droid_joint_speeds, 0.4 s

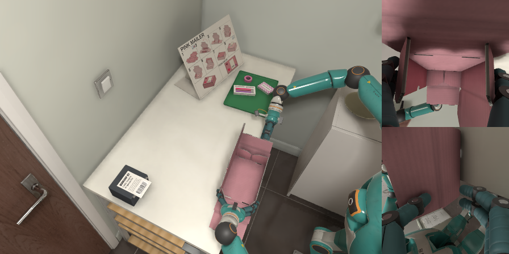R joints 86 79 -82 87 -23 57 -97, 513 -198 884, -4 83 -55, 3 -55 -83, 43, tips 0 -31 145, 12 29 146, -12 29 146. L joints 58 52 -38 92 -74 57 32, 524 74 830, 5 -82 -57, 100 7 0, 126, tips 0 81 142, 12 -75 145, -12 -77 144. Torso joints 423. Base. Camera 487 572 1880, 28 -55 -78, -89 -45 0

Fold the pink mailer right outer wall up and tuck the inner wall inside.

[0.66, -0.12, -0.47, 0.37, -0.56, -0.38, 0.79, 0.66, 0.000, 0.004, 0.002, 0.000, 0.000, 0.000, 0.000, 0.000, 0.000, 0.01, 0.02, 0.01, 0.02, 0.00, 0.00, 0.02, 0.00, 0.000, 0.003, 0.000, 0.000, 0.000, 0.000, 0.000, -0.002, -0.003, -0.006, 0.000, 0.000, 0.000]
